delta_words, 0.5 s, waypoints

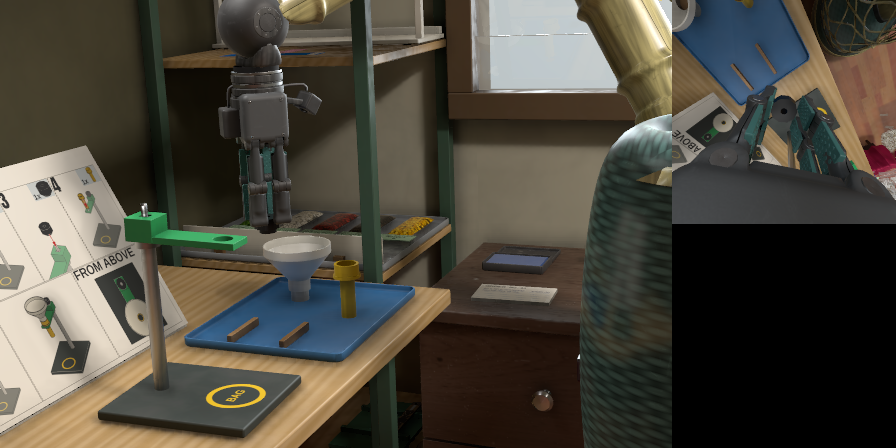R -104 280 1265, 0 100 0, 28 0 -96, 31. Camera 487, -1 24 97, 100 5 0

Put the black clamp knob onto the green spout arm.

R left 49 up 53 near 41 ccw 33 close 31
